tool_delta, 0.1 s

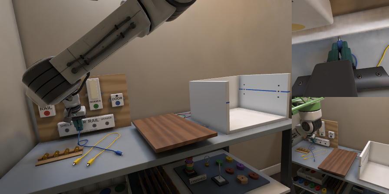R -386 237 735, -12 91 41, 96 0 27, 11. Base. Camera 305, -1 14 99, 100 10 0

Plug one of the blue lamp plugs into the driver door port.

R508499504500500500489 B500500500
